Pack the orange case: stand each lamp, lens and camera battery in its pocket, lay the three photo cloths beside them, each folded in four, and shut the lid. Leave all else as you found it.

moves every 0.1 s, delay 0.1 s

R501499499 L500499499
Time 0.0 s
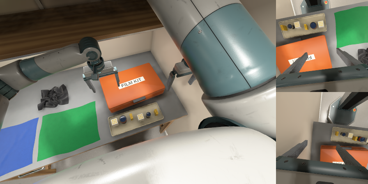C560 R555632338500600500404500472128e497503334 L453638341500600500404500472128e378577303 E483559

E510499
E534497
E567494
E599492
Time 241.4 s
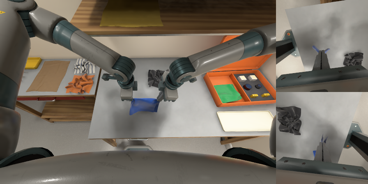C559 R527640325486599509498509400002e615544325 L488641326504600509503491600001e411538341 E500558

hold
hold
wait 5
B500497500
B500489500
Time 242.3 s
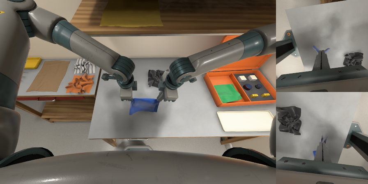C559 R527640325486599509498509400002e615544325 L487641326504600509503491600001e411538341 E500558

B500477500
B500466500
B500457500
B500449500
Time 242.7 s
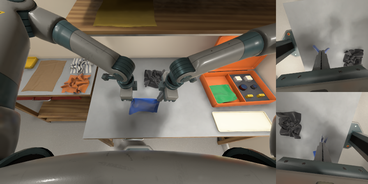C559 R528640325487599509498509400002e614544325 L488641326504600509503491600001e410538341 E500558

L501499499500500501500 B500442501
B500437501
B500435500
B500435500
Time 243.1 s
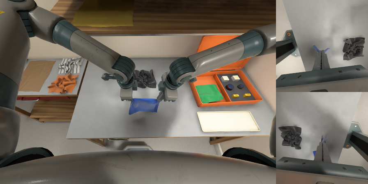C559 R527640325486599509498509400002e612544325 L487641326504600508503491600001e407538341 E500558

B500437500
B500440500
B500445500
B500453500
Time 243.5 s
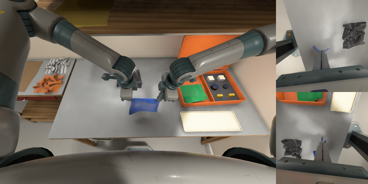C559 R527641325486599509498509400002e614544325 L487640326503600508503491600001e410538341 E500558

B500462500
B500472500
B500482500
hold
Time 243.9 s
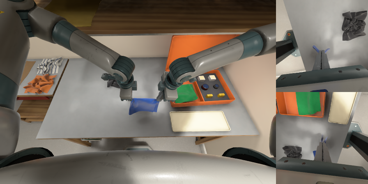C559 R526641325486599509498509400002e612544325 L486640326503600508503491600001e408538341 E500558

hold
B500500500
hold
hold
